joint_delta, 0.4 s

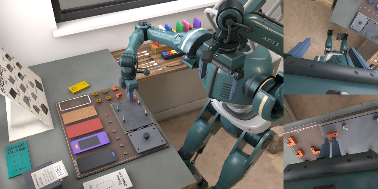R joints 68 78 -68 126 -94 92 58, 350 -322 48, 0 0 -100, 19 98 0, 8. L joints 157 32 -113 84 143 -112 51, 347 177 436, 0 0 -100, 0 -100 0, 110. Torso joints 355. Base. Camera 879 600 936, -42 -65 -64, -83 55 -2

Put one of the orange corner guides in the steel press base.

R490499494499489488499492 B500500500
